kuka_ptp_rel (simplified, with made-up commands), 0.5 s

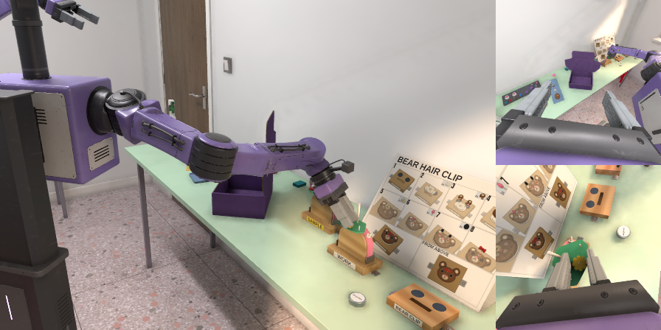R joints 110 120 61 90 14 90 63, 200 -806 137, -18 -59 -79, -95 30 0, 31. L joints 135 59 88 98 129 78 -61, 437 110 637, 17 -87 -47, -98 -12 -15, 94. Torso joints 759. Base. Camera -816 -799 647, 91 25 -34, 27 -96 0

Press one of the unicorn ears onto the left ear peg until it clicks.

R: PTP_REL {A1 -2.62, A2 0.87, A3 4.36, A4 4.96, A5 -1.39, A6 5.09, A7 -1.45}
L: PTP_REL {A1 0.00, A2 0.10, A3 0.00, A4 0.03, A5 0.01, A6 0.05, A7 -0.06}
